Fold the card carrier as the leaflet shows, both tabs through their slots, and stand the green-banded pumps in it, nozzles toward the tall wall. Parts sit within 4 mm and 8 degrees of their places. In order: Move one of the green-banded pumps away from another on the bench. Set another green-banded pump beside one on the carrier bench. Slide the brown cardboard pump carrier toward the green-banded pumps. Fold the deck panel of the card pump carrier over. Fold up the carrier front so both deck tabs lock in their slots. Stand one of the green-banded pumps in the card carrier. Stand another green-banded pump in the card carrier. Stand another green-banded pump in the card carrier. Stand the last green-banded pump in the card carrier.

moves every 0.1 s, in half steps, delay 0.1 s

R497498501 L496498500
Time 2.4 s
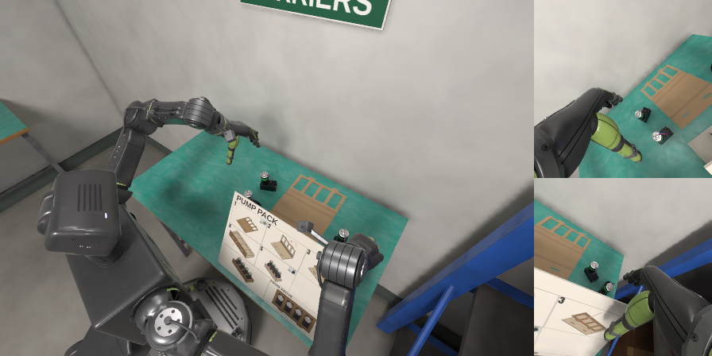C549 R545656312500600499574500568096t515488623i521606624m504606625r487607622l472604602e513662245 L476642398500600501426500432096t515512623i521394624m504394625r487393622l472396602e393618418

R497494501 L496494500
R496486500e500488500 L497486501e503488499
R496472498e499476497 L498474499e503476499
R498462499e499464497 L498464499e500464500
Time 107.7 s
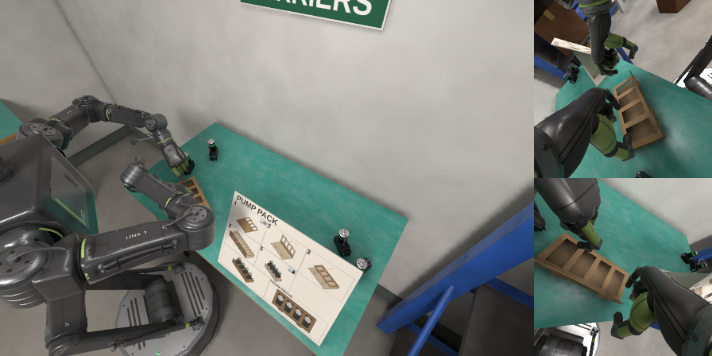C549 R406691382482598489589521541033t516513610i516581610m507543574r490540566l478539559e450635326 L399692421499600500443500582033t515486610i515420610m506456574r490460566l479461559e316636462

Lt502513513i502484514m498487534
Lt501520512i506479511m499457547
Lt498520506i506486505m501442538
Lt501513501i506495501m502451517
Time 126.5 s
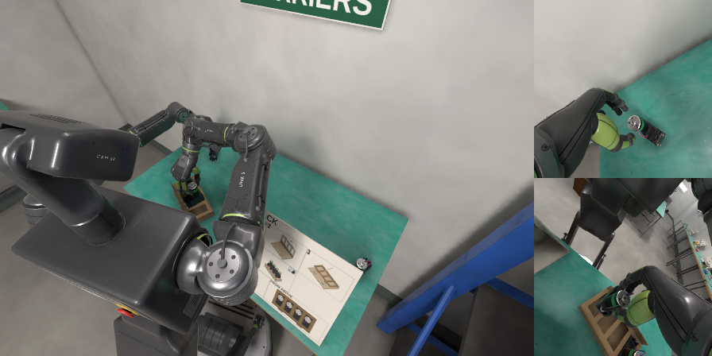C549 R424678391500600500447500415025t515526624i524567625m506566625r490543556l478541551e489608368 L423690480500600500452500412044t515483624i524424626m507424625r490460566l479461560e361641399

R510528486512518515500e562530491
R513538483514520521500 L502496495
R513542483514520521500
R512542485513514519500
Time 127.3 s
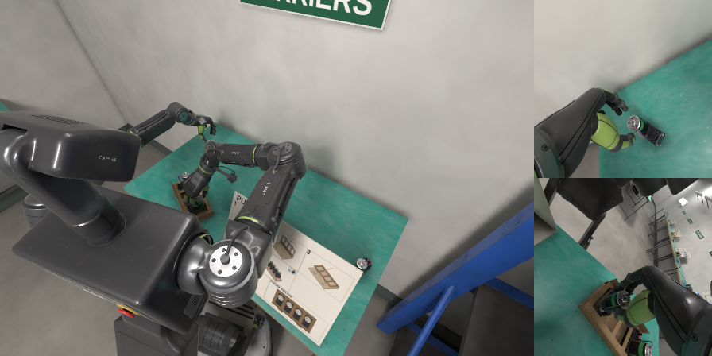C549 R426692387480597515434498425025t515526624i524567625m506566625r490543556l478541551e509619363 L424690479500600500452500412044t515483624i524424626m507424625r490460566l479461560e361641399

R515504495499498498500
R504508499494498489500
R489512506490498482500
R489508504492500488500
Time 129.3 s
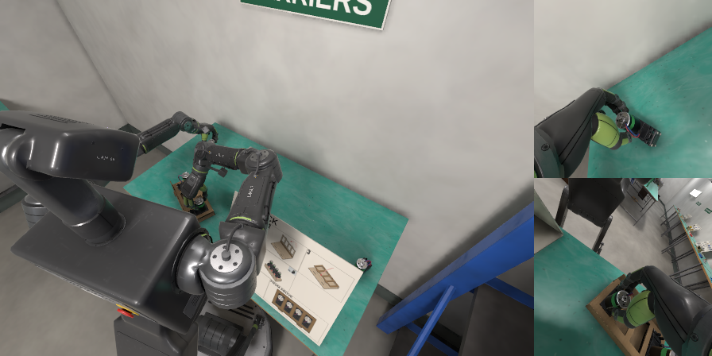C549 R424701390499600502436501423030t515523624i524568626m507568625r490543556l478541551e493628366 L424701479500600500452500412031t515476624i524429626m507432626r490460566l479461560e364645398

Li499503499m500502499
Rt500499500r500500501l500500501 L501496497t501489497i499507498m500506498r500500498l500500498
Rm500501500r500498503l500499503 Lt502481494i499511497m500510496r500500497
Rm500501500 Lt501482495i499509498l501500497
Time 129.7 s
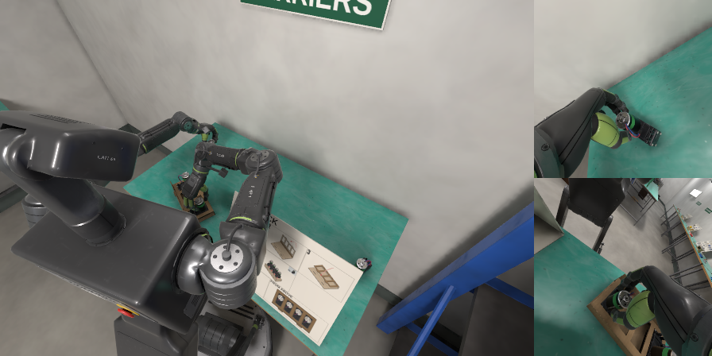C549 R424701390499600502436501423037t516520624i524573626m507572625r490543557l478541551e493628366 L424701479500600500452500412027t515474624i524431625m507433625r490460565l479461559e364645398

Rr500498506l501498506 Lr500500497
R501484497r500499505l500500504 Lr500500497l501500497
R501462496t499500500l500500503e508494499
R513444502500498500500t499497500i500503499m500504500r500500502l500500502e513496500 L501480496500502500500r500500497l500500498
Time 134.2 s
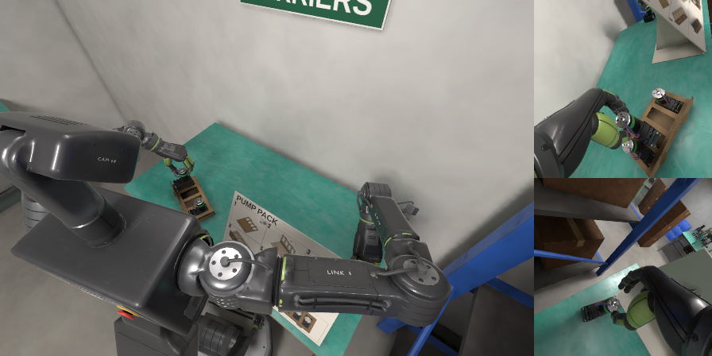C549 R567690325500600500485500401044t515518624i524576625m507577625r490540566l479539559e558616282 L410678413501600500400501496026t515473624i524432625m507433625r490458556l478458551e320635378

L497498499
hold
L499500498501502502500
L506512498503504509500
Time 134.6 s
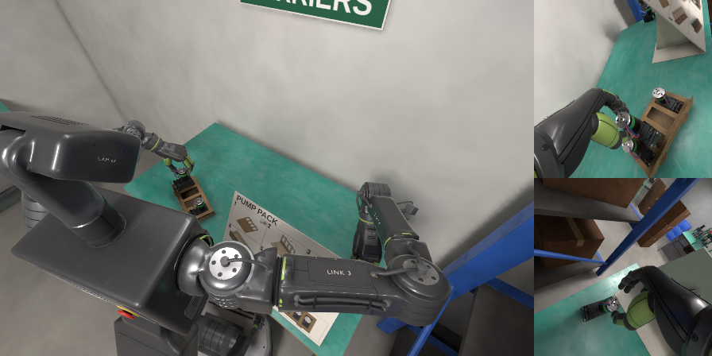C549 R567690325500600500485500401044t515518624i524576625m507577625r490540566l479539559e558616282 L410679413501600500400501496026t515473624i524432625m507433625r490458556l478458551e320635378

L512526498505506515500
L514536497507508519500
L513538495507506519500
L511534494508504516500
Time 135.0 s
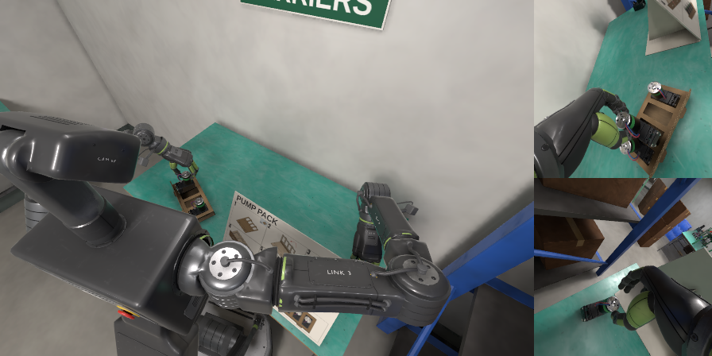C549 R567690325500600500485500401044t515518624i524576625m507577625r490540566l479539559e558616282 L412685413489599504401489501026t515473624i524432625m507433625r490458556l478458551e324638382

L506530494508502512500
L502524495505500507500
L501518496
L507510495t501477493m499513495r500499500
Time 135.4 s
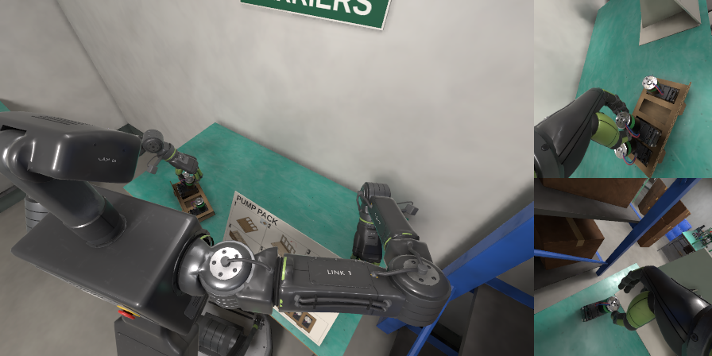C549 R567690325500600500485500401044t515518624i524576625m507577625r490540566l479539559e558616282 L414692413481598508402481501026t515473624i524432625m507433625r490458556l478458551e328641384

L511504496
L501508502495500491500
L486512509490500482500
L486508507493498486500
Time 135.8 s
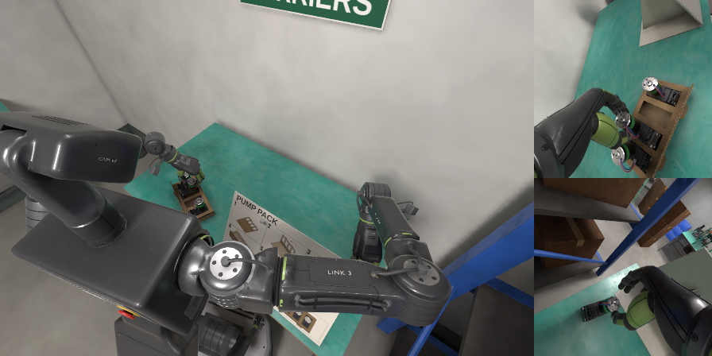C549 R567690325500600500485500401044t515518624i524576625m507577625r490540566l479539559e558616282 L415694413485599505401485502025t514474624i524433625m506434625r490457556l478458551e329643384

hold
L497498499499500498500
hold
L499496498
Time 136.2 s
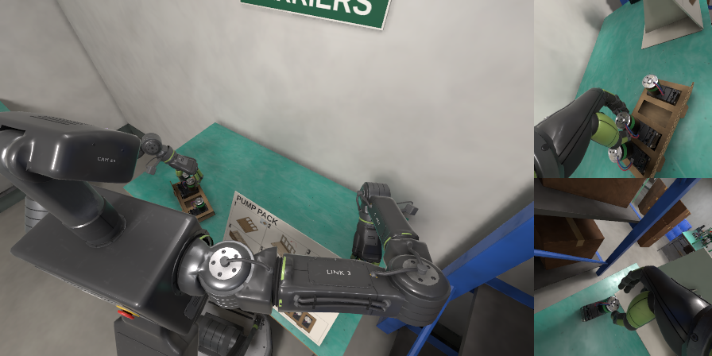C549 R567690325500600500485500401044t515518624i524576625m507577625r490540566l479539559e558616282 L414695413490599503401490501026t514474624i524433625m506434625r490457556l478458551e327643382

hold
hold
R499514503 L489506504494500489500
R498530507 L482516509489500481500
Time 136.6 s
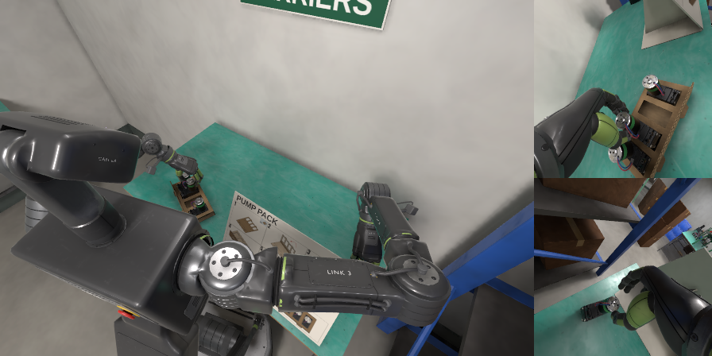C549 R567690325500600500485500401044t515518624i524576625m507577625r490540566l479539559e558616282 L414695413491600502400491502025t514474624i524433625m506434625r490457556l478458551e327643382

R498538505 L482518509490500484500
R499536503t500505500i500495500m500495500 L489514504495500491500
R499530498 L496508499
R499518496i500495500m500495500e501498508 L499506498t502481495i499508498m500509497
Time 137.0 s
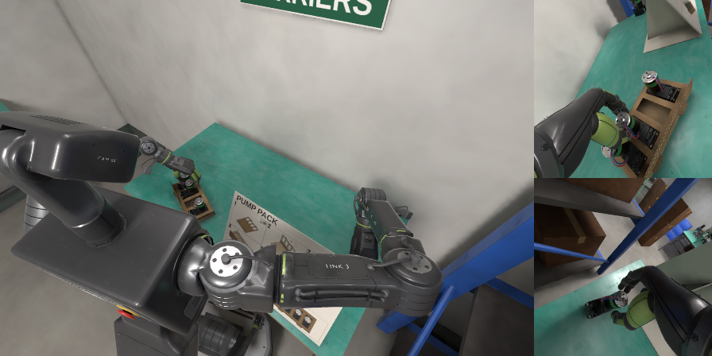C549 R567699327500600500485500401039t515520624i524574626m507574625r490540566l479539559e558618286 L411700415501600496400501502026t514474624i524433625m506434625r490457556l478458551e324644379

R499508496t500504500i500495500m500495500 L499502498t501494499i500503500m500503499
R498500501i500495500m500495500 Lt500501500i500499500m500499500
Rt500503500i500494500m499500500 Lt500503500i500497500m500497500
Rt500503500i500494500m500501500 Lt500505500i500495500m500495500
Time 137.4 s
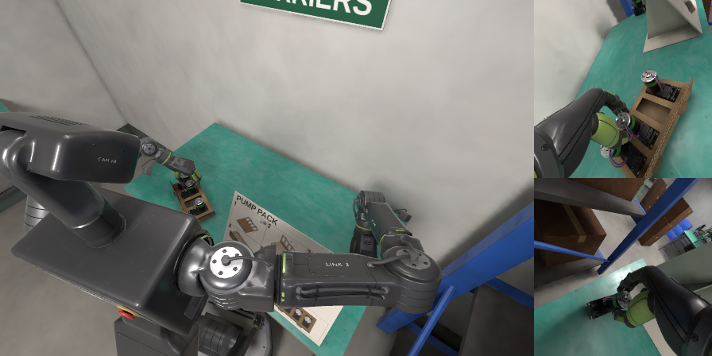C549 R567701326500600500485500401030t515524624i524568626m507569625r490540566l479539559e558618287 L411700415501600496400501502029t514476624i524431625m506433626r490457556l478458551e324644378

Rt500504499i500498499m500497499 Lt501505500i500494500m500494500r500501502l501502502
Rt501513497i499494498m500492498r500500497l500500498 Lt501503500i500497500m500496500r500502506l501503503
Rt501514497 Lr500501505l500502505
Rt501515496i498492498m499493498r500500497l501500497 Lt501500500i500501500r500501503
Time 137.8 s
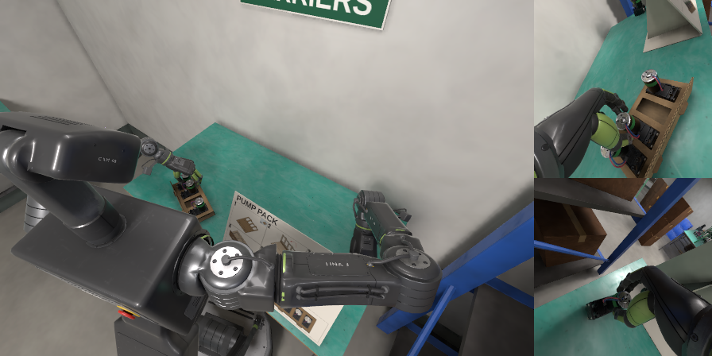C549 R567701327500600500485500401027t515525624i524567625m507568625r490540565l479539558e558618288 L411700415501600496400501502038t514480624i524426625m506427625r490459560l479461553e324644378

Rt501516496m499492498r500500497 Lt502500500r500500502l500500502
Rt501517495i499490497m500491497r500500497l501501498 L497496499r500500502l501500502
Rr500500497l500500498 L497478499r500500502
R498494501500498500500t501517496r500500497l500500498 L495456498t501503500i500497500m500497500r500500502l500500502
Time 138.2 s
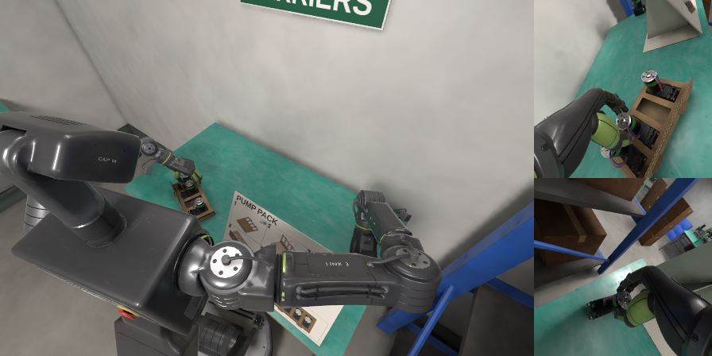C549 R567701327500600500485500401026t515526624i524566625m506568625r490540561l479540555e558618288 L411700415500600496400501502038t515480624i524427625m506427625r490459563l479461557e324644378

R493478511500488500500 L481440500t501504500r500500502l500500502
R487460528502474499500i498492498r500501497l500501498 L465432502502498499500r500500502
R476460557501454497500 L443432505t500501500
R466468584499438498500t502519495i498491498m499491497l500501498 L426438507504498501500t499500500
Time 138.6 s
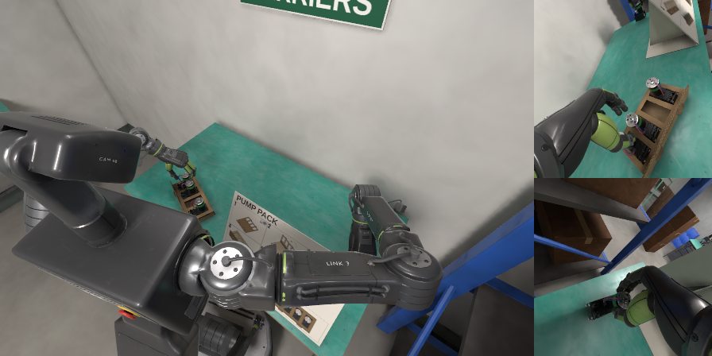C549 R565696331500600501499501400026t515526624i524566625m507568625r491541558l479540553e558617288 L406687415501600497400501501044t516483624i524424625m506424625r490459565l479461559e320639377

R458478598500432500500t502521493i498489497m499489496r499501499 L418444508504498501500
R456484596500432500500t502523493i498488497m499488496r499501499l500501499 L418452508503498501500
R452488593500434500500t502524492i498487496l500501499e486488579 L431466508
R450488592502438499500r500501499 L448484503
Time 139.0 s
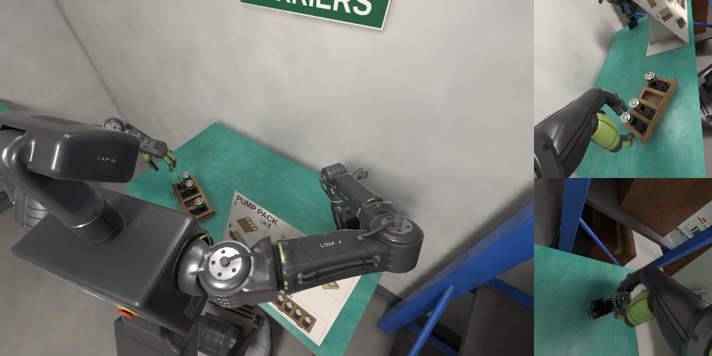C549 R558692349500600500542500409025t515526624i524566625m506568625r490542557l479541552e557616304 L391676417500600500400500500044t515483624i524424625m506424625r490459566l479461559e311628370

R447490589502440499500 L473494501
R443490586502440499500 L491498499
R439490585502442499500
R434490583502444499500
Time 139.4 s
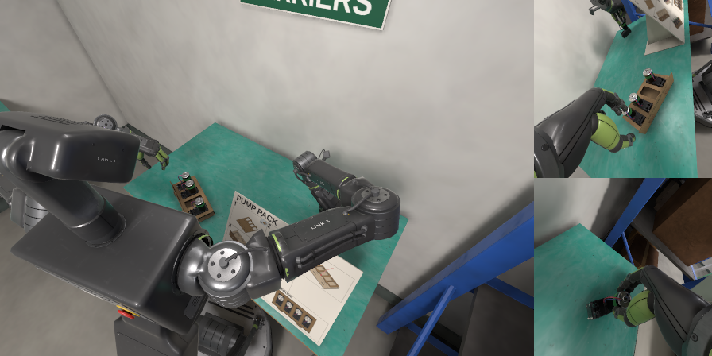C549 R545690372500600500582500443025t515526624i524566625m506568625r490542556l478542551e552614320 L384675418500600500400500500044t515483624i524424625m506424625r490459566l479461559e308625367

R429488576502446499500
R426486573502448499500 L501498497502500499500
R422486568500448500500
R416484563501450502500
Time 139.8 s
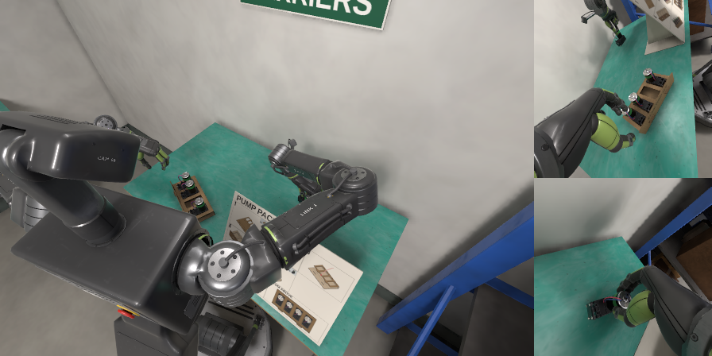C549 R529689389500600500598500480025t515526624i524566625m506568625r490542556l478542551e545613333 L384675418500600500400500500044t515483624i524424625m506424625r490459566l479461559e308625366

R414482556503452501500
R410482551502454499500e457484547
R407480543500456500500e455484546
R405478538501456502500e455488541
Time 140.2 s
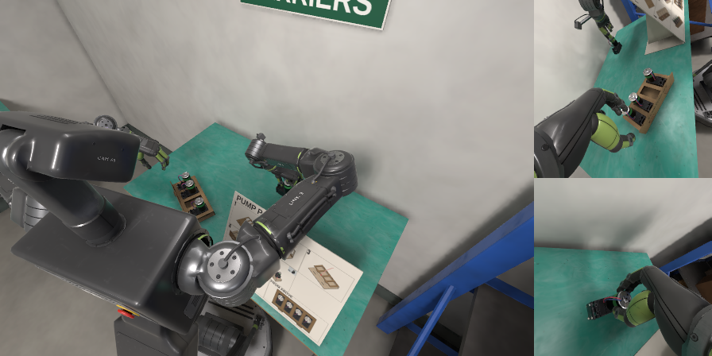C549 R509685401501600500599499516025t515526624i524566625m506568625r490542556l478542551e536611344 L384675418500600500400500500044t515483624i524424625m506424625r490459566l479461559e308625366

R404476530503456501500e456488537
R402478522502458499500e453486536
R399476514500460500500
R398472511501460502500
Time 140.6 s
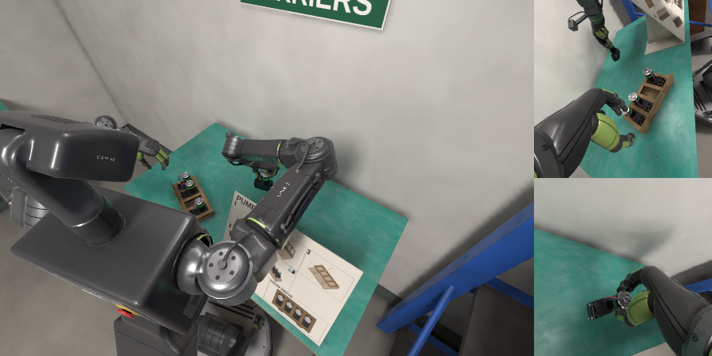C549 R488681408501600500588499547025t515526624i524566625m506568625r490542556l478542551e526608353 L384675418500600500400500500044t515483624i524424625m506424625r490459566l479461559e308625366

R399472502501462502500
R399472496501462502500 L501496497
R399472489501462502500t501524492m500487495r500501500
R399470485500464500500
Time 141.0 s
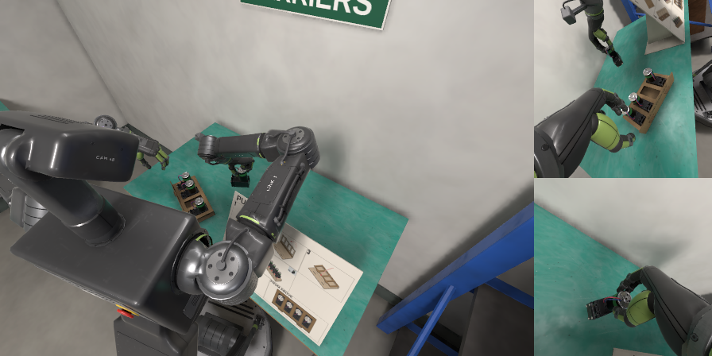C549 R468676409500600500574500568025t515526624i524566625m506568625r490542556l478542551e516604359 L384675418500600500400500500044t515483624i524424625m506424625r490459566l479461559e308625366

R399472478500464500500
R400474474501464502500
R401480471501466502500
R401488473500466500500e443512518
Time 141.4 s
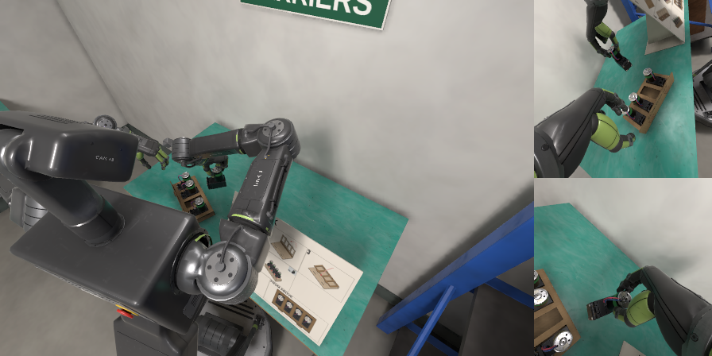C549 R442670404500600500549500587025t514526624i524566625m506568625r490543556l478542551e504601363 L384675418500600500400500500044t515483624i524424625m506424625r490459566l479461559e308625366

R404506481500468500500e450556520
R412524491501470502500e455584518
R432534501501474502500e459580510
R458534508501482502500e472562504
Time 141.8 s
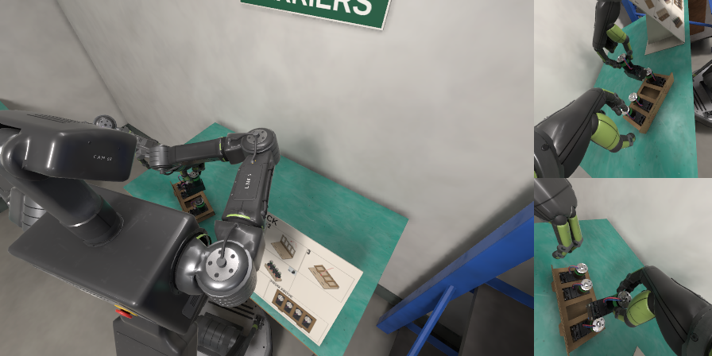C549 R422673401500600500528500596025t514526624i524566625m506568625r490543556l478542551e493611367 L384674418501600500400501500044t515483624i524424625m506424625r490459566l479461559e308624366

R480522505501490502500e485536501
R496504499
hold
hold
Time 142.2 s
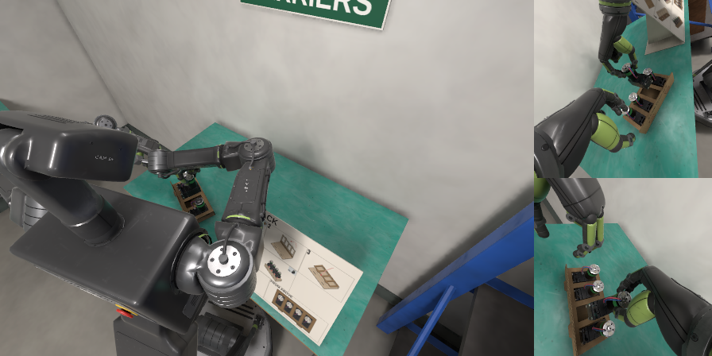C549 R418677402500600500521500598025t514526624i524566625m506568625r490543556l478542551e489619368 L384675418500600500400500500044t515483624i524424625m506424625r490459566l479461559e308625366

hold
hold
R504498499 L503498497
R505498496
L503498497
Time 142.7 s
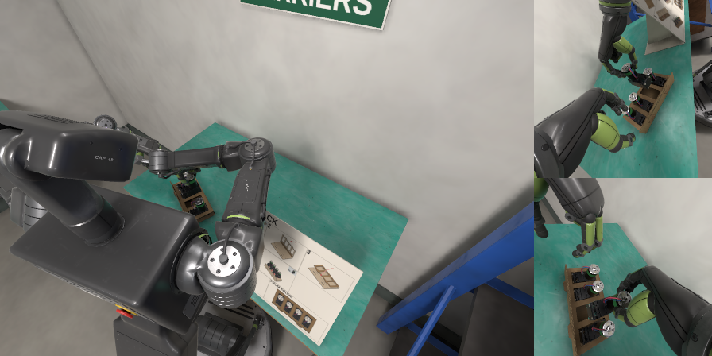C549 R418677402500600500521500598025t514526624i524566625m506568625r490543556l478542551e490619368 L384675418500600500400500500044t515483624i524424625m506424625r490459566l479461559e308625367

hold
hold
hold
Re496486501
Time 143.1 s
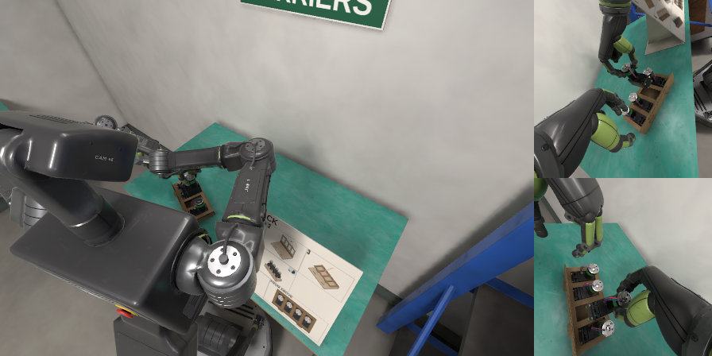C549 R418678402500600500521500598025t514526624i524566625m506568625r490543556l478542551e490619368 L384675418500600500400500500044t515483624i524424625m506424625r490459566l479461559e308625367

Re492466503
R499494498e488454502
Re485450501
hold
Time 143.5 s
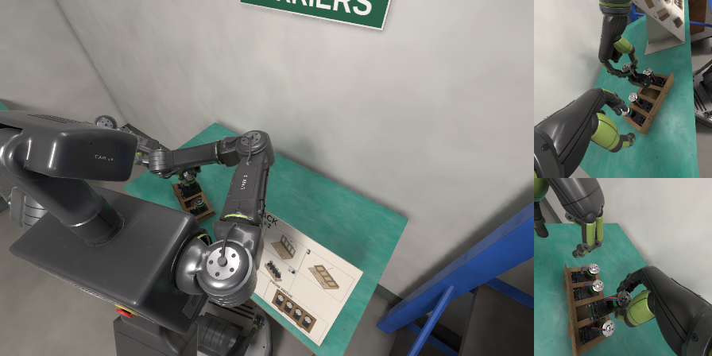C549 R418677402500600500521500598025t514526624i524566625m506568625r490543556l478542551e489613368 L384674418500600500400500500044t515483624i524424625m506424625r490459566l479461559e308625367

hold
hold
hold
R503500497501500502500
R502514495505502507500e506522500
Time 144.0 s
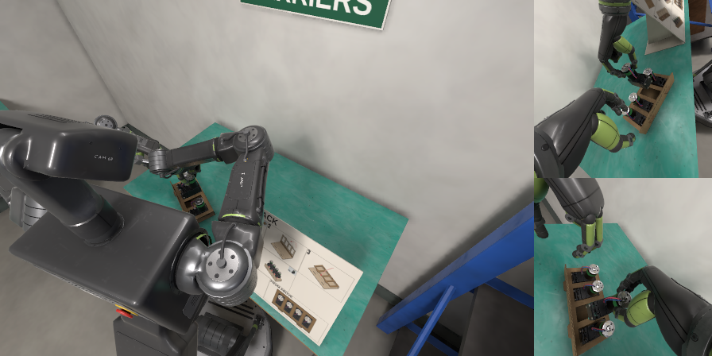C549 R418677402500600500521500598025t514526624i524566625m506568625r490543556l478542551e488609368 L384675418500600500400500500044t515483624i524424625m506424625r490459566l479461559e308625367

R501532491507504514500e520554497 Le501498502
R502542489509504520500e528572494
R505542490512502521500e532576489
R509542488510502518500e531574485
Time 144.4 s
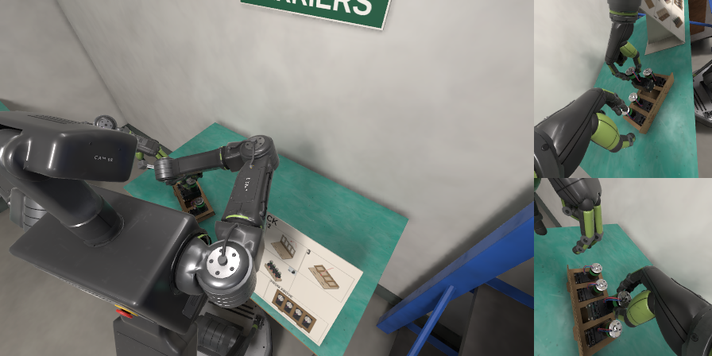C549 R418683401490599504524498597025t514526624i524566625m506568625r490543556l478542551e492618367 L384674418500600500400500500044t515483624i524424625m506424625r490459566l479461559e308624367

R509534490509502514500e524558485
R506524494e513540489
R505518496e504530492
R509508497e509514495
